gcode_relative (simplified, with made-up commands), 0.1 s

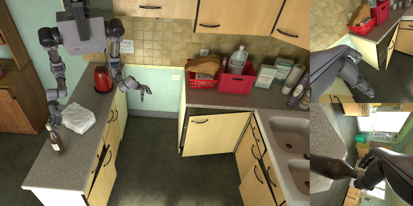R 389 -334 263, 56 -60 -57, 73 68 0, 45, tips 15 17 124, 23 76 125, 5 77 125, -14 78 122, -34 75 109. L 265 361 220, 25 14 -96, 62 -78 4, 96, tips 15 12 123, 26 -105 124, 5 -106 125, -16 -106 122, -40 -102 103. Base. Camera 1468 -16 1356, -68 25 -69, 34 94 2

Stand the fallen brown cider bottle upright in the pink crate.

T1 G91 G1 X2.9 Y-3.2 Z-3.6 A0.0 B0.0 C0.0 S37.1
T1 M100 (thumb) 0.0 1.0 0.0
T1 M100 (index) -0.2 -1.8 0.0
T1 M100 (middle) 0.0 -1.7 0.0
T1 M100 (ring) 0.2 -1.8 0.0
T1 M100 (little) 0.5 -1.2 0.0
